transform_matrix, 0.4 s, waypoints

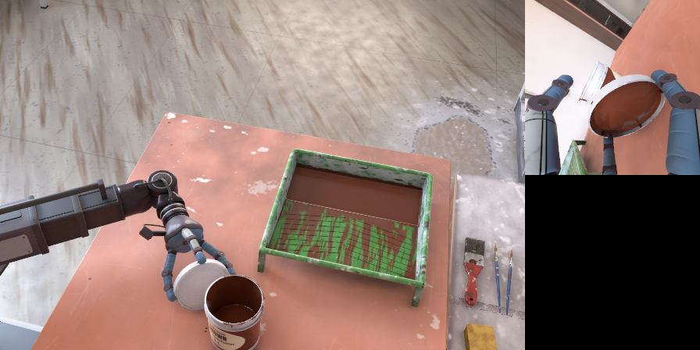R 659 162 818, 64 -76 -9, -5 7 -100, 126, tips 0 -71 149, 66 29 148, -64 28 148. Camera 953 -511 1831, -17 69 -70, 97 26 2
matrix: -0.766 -0.055 0.641 0.659 -0.643 0.065 -0.763 0.162 0.000 -0.996 -0.085 0.818; gripper: 0.126; thumb: 0.000 -0.071 0.149; index: 0.066 0.029 0.148; middle: -0.064 0.028 0.148

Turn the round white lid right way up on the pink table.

matrix: -0.765 -0.091 0.637 0.626 -0.644 0.107 -0.758 0.202 0.001 -0.990 -0.141 0.804; gripper: 0.112; thumb: 0.000 -0.072 0.150; index: 0.049 0.028 0.150; middle: -0.048 0.028 0.150
